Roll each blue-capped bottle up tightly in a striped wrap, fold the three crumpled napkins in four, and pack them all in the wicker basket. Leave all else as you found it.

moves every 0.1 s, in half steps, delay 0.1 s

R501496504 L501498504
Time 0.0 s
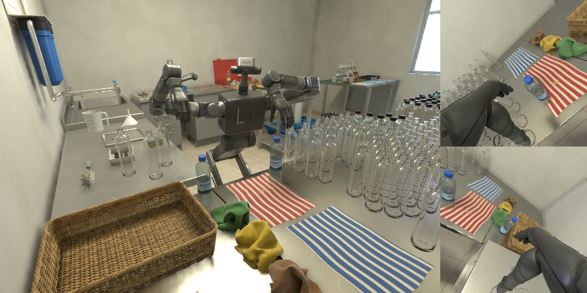C522 R456569510500600500537500407096t515488623i521606624m504606625r487607622l472604602e408567580 L567584522500600500463500593096t515512623i521394624m504394625r487393622l472396602e626551585

R501492504 L501494504
R501484504e497486507 L501482504e495502495
R501472506498500500500e496468513 L501468504498500500500e493500495
R499458506e495450517 L499458506e491490498
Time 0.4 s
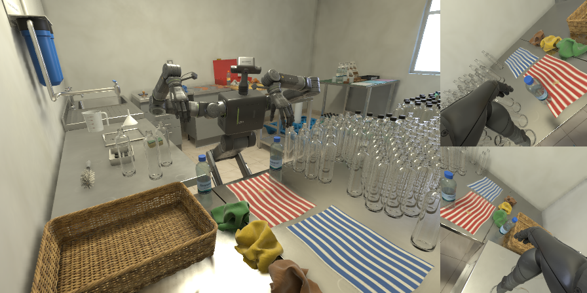C522 R456567510500600500537500407096t515488623i521606624m504606625r487607622l472604602e408566580 L567582523500600500463500593096t515512623i521394624m504394625r487393622l472396602e625551585

R499448506e496436521 L501452506e488480500
R501442504e498426521 L501442504e486472501
R503442504e500426520 L501444504e484470503
R502450502e499436516 L500452502e487470505
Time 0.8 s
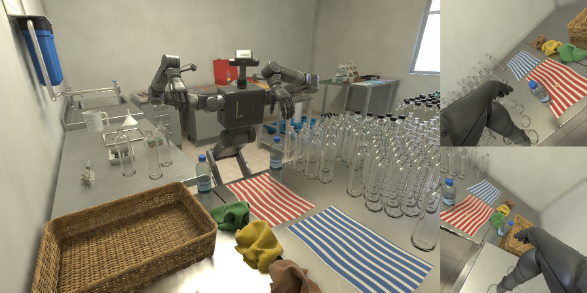C522 R456557511500600500537500407096t515488623i521606624m504606625r487607622l472604602e408553584 L567571523500600500463500593096t515512623i521394624m504394625r487393622l472396602e624548585

R502456502e497446515 L502458502e489472504
R502456502e496446513 L502456502e489470504
R500452502e498442513 L502454502e489466504
R500454502e498446511 L502456502e489466504
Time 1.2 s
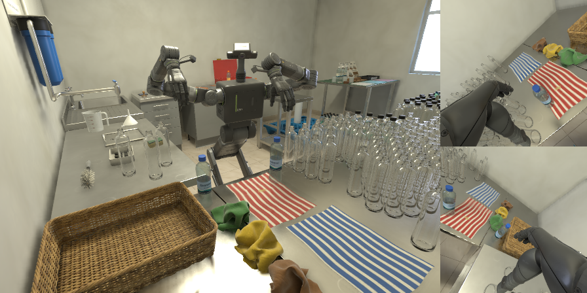C522 R456547511500600500537500407096t515488623i521606624m504606625r487607622l472604602e408540587 L567562523500600500463500593096t515512623i521394624m504394625r487393622l472396602e622542586

R502454502e498446511 L502456502e489466504
R504454501e500446508 L500456502e488466502
R502456502e500448508 L500456502e490466502
R502456502e499450506 L502458502e490468502
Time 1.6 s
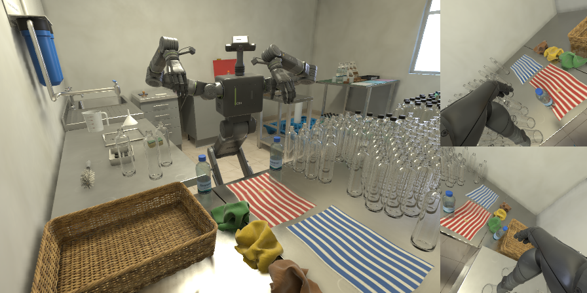C522 R456539511500600500537500407096t515488623i521606624m504606625r487607622l472604602e408528589 L566553523500600500463500593096t515512623i521394624m504394625r487393622l472396602e620535587

R502456500e499450506 L504456501e490468502
R502456500e499450504 L502458502e490470500
R502454502e499450504 L502456502e489468498
R502450502e501446504 L502454500e487468498
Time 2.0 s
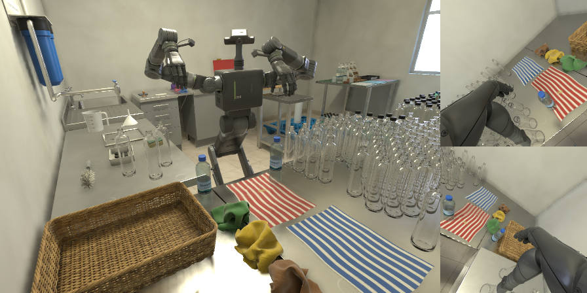C522 R456530510500600500537500407096t515488623i521606624m504606625r487607622l472604602e408517591 L567545523500600500463500593096t515512623i521394624m504394625r487393622l472396602e619528588

R502452502e501450504 L502454500e487470498
R502460502e500458502 L502462502e489476496
R502464502e498462500 L502464502e489480496
R502470500e496466499 L502470502e491484494
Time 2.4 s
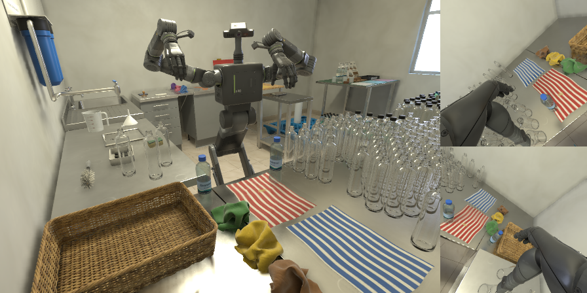C522 R456522510500600500537500407096t515488623i521606624m504606625r487607622l472604602e408507592 L567537523500600500463500593096t515512623i521394624m504394625r487393622l472396602e617523588

R502480502e496478499 L502480502e491494494
Re498492498 L502492502500500500500e491506494
hold
R502496502500500500500
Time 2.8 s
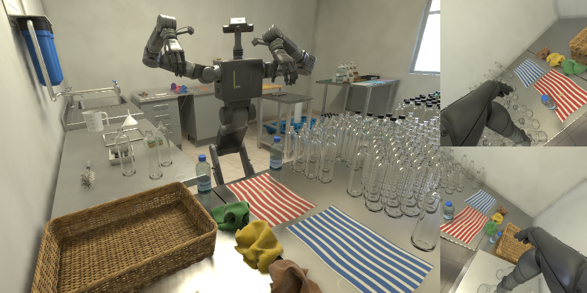C522 R456519510500600500537500407096t515488623i521606624m504606625r487607622l472604602e408502592 L567534522500600500463500593096t515512623i521394624m504394625r487393622l472396602e616522587

L501496504
hold
R501494504
B504499500
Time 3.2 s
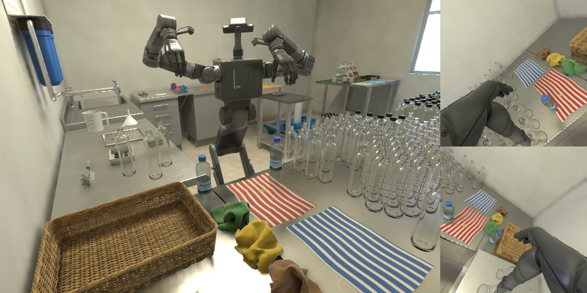C522 R456519510500600500537500407096t515488623i521606624m504606625r487607622l472604602e408502591 L567534522500600500463500593096t515512623i521394624m504394625r487393622l472396602e615522587

B514497500
B527494500
B539492500
B548490500
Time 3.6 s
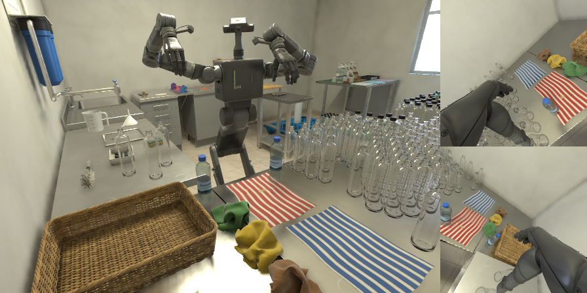C522 R457518504500600499537499407096t515488623i521606624m504606625r487607622l472604602e409502586 L568533517500600499463501593096t515512623i521394624m504394625r487393622l472396602e616522581

B553489500
B556488500
B554488500
L500494510500500500500 B549489500
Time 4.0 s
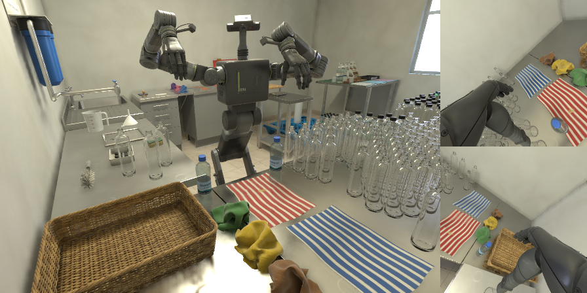C522 R461519479500600500537500407096t515488623i521606624m504606625r487607622l472604602e413502564 L572534491500600500463500593096t515512623i521394624m504394625r487393622l472396602e620522559

L500494510 B541491500
B531494500
B519496500
B508499500
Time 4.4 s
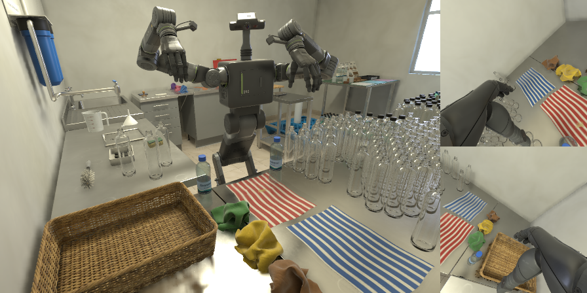C522 R464519462500600500537500407096t515488623i521606624m504606625r487607622l472604602e415502546 L575534475500600501463499593096t515512623i521394624m504394625r487393622l472396602e623522541

hold
hold
hold
hold
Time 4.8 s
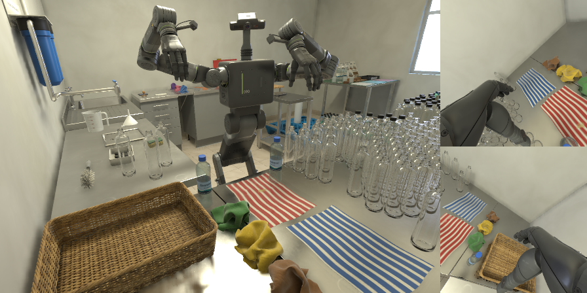C522 R464518464500600500537500407096t515488623i521606624m504606625r487607622l472604602e416502544 L575533476500600500463500593096t515512623i521394624m504394625r487393622l472396602e624522539

R503502493
hold
hold
hold
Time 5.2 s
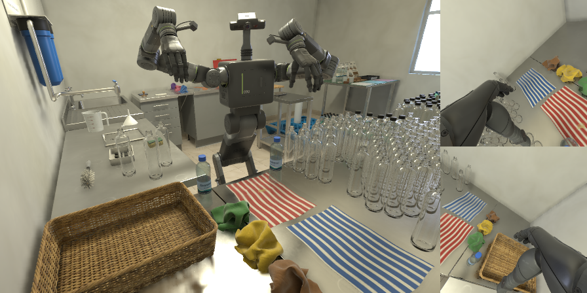C522 R464519462500600500537500407096t515488623i521606624m504606625r487607622l472604602e416502544 L575534475500600500463500593096t515512623i521394624m504394625r487393622l472396602e623522539

R501496506
Le503484504
Le513456514
Le517436521
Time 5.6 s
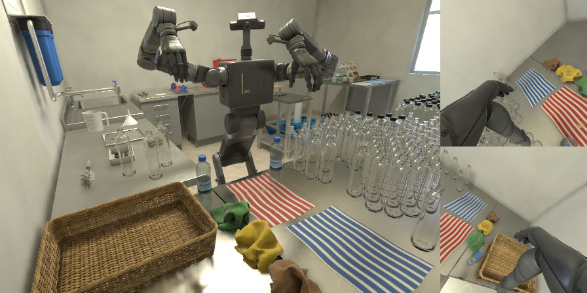C522 R464519462500600500537500407096t515488623i521606624m504606625r487607622l472604602e416502544 L575534475500600500463500593096t515512623i521394624m504394625r487393622l472396602e624521539

Le515430525
Le507430525
Le504430528
Le497432527
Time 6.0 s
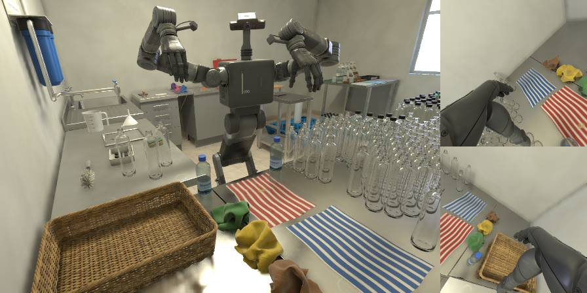C522 R464519462500600500537500407096t515488623i521606624m504606625r487607622l472604602e416502544 L575534475500600500463500593096t515512623i521394624m504394625r487393622l472396602e627508544

Le491432528
Le487436527
hold
hold
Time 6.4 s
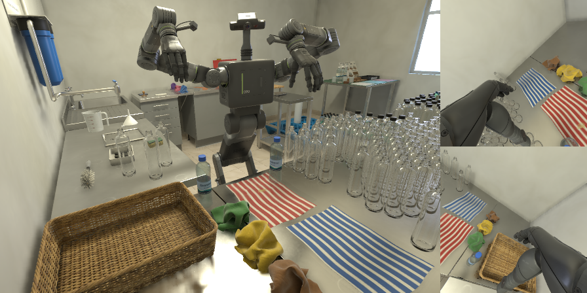C522 R464519462500600500537500407096t515488623i521606624m504606625r487607622l472604602e416502544 L575534475500600500463500593096t515512623i521394624m504394625r487393622l472396602e626495550

hold
hold
L509504504500502500500
L518508509500504500500
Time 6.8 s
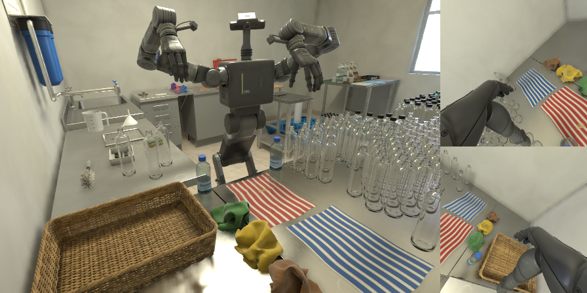C522 R464519462500600500537500407096t515488623i521606624m504606625r487607622l472604602e416502544 L575534475500600500463500593096t515512623i521394624m504394625r487393622l472396602e626493551

L531514512500506500500e527504515
L540518514500508500500
L548522515500510500500
L550526516500512500500
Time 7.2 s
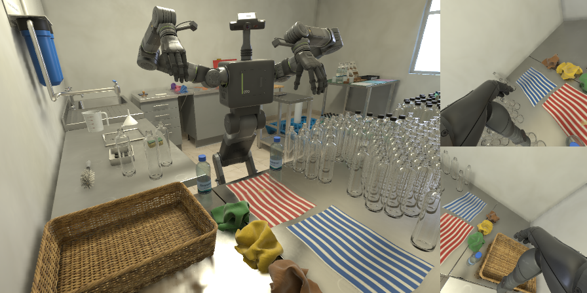C522 R464519462500600500537500407096t515488623i521606624m504606625r487607622l472604602e416502544 L581537477500600500467500595096t515512623i521394624m504394625r487393622l472396602e632494553

L552526516498512500500
L553528518500512500500
L553526518500512500500
L553526518500512500500
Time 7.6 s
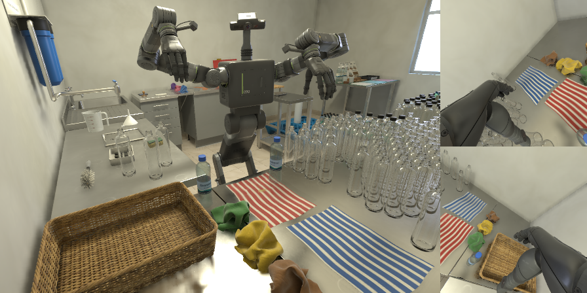C522 R464519462500600500537500407096t515488623i521606624m504606625r487607622l472604602e416502544 L592543480500600500476500597096t515512623i521394624m504394625r487393622l472396602e642499559

L553526518500512500500e542520534
L552526516500512500500e538516535
L548524517500510502500e535520532
L544522516500508502500
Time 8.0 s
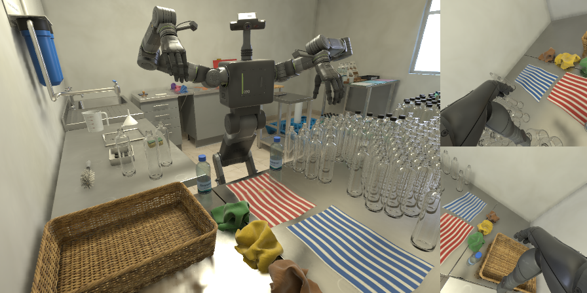C522 R464519462500600500537500407096t515488623i521606624m504606625r487607622l472604602e416502544 L602548483500600500484500599096t515512623i521394624m504394625r487393622l472396602e651504565

L535518511500508500500
L524512507
L513506505
hold
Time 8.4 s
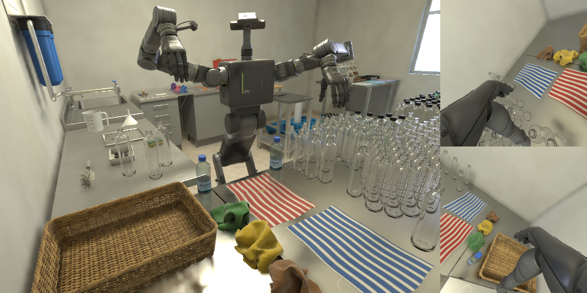C522 R464519462500600500537500407096t515488623i521606624m504606625r487607622l472604602e416502544 L608552485500600500488500599096t515512623i521394624m504394625r487393622l472396602e656508570

hold
hold
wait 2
L503498504
L505496503
